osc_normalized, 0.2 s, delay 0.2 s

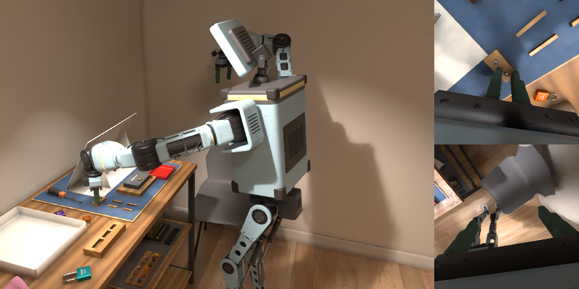R 436 -362 1259, 0 0 -100, 0 -100 0, 110. L 508 525 885, 1 1 -100, -81 59 0, 17. Base. Camera -604 1348 1728, 48 -78 -40, -84 -54 3

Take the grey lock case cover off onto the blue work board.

[0.000, 0.000, 0.000, 0.000, 0.000, 0.000, -1.00, -0.051, -0.089, 0.100, 0.000, -0.001, -0.250, 0.57, 0.000, 0.000, 0.000]
